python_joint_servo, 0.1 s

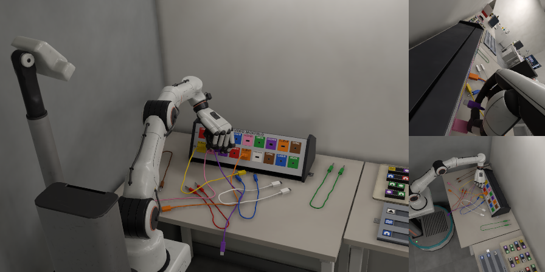R joints -10 54 53 -71 119 70, 707 -5 84, -20 3 -98, -20 -98 1, 2, tips 26 49 154, 26 82 157, 9 64 89, -14 61 79, -31 60 72. Torso joints 442. Base. Camera -919 -698 1178, 79 36 -50, 38 -92 -7
arm.servo_j([-0.171, 0.941, 0.933, -1.247, 2.083, 1.217])
arm.gripper.move(0.002)
arm.move_thumb(0.026, 0.049, 0.154)
arm.move_index(0.026, 0.082, 0.157)
arm.move_middle(0.009, 0.064, 0.089)
arm.move_ring(-0.014, 0.061, 0.079)
arm.move_little(-0.031, 0.060, 0.072)
torso.move(0.442)
base.move(0.000, 0.000, 0.000)

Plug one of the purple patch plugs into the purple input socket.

arm.servo_j([-0.160, 0.913, 0.974, -1.177, 1.972, 1.229])
arm.gripper.move(0.000)
arm.move_thumb(0.027, 0.060, 0.150)
arm.move_index(0.029, 0.069, 0.149)
arm.move_ring(-0.015, 0.062, 0.078)
